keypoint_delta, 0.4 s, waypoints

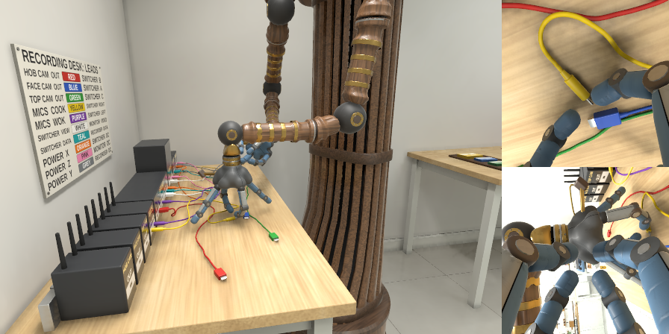R -25 247 1137, -44 16 -89, 69 69 -22, 29, tips 0 -24 179, 25 0 179, 0 25 179, -25 0 179. L -70 416 961, 0 100 0, -53 0 85, 24, tips 0 22 163, 145 0 159, 0 -22 163, -146 0 157. Base. Camera 436, -1 25 97, 100 3 0

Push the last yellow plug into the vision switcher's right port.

R500500500497497501503503499t500500500i500500500m500501500r500500500 L499521499496500503501500495t500499499i502500498m500500500r500500500 B500500500
